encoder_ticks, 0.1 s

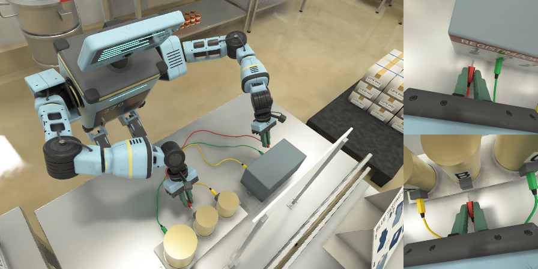R joints 134 18 -105 87 -103 70 -107, 639 -63 911, 45 0 -89, -1 -100 0, 13. L joints -31 125 52 91 89 -52 38, 642 386 909, 46 0 -89, 1 -100 1, 13. Torso joints 348. Base. Camera 927 -357 1767, -44 48 -76, 66 75 9
3569,2253,854,3033,871,2849,833,13,1694,3476,2641,3088,3062,1455,2477,13,348,0,0,2048

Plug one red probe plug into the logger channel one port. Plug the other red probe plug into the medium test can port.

3565,2248,855,3008,874,2844,813,0,1685,3488,2645,3062,3071,1464,2462,0,348,0,0,2048
